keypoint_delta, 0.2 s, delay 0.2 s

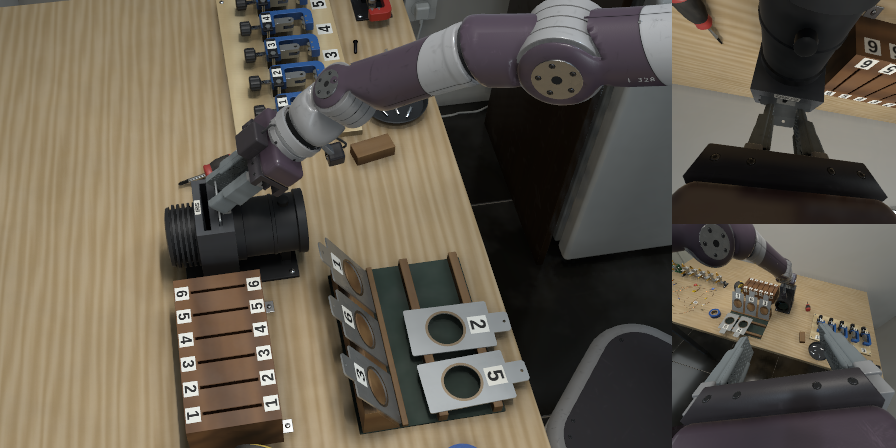R 367 693 950, -80 50 -33, -50 -25 83, 94. L -137 956 765, -72 69 -12, 17 1 -99, 29. Base. Camera 1111, 1 80 60, 100 -1 0

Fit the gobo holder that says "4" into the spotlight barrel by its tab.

R500500500501500500501500500 L500507500496500529505501473 B500500500
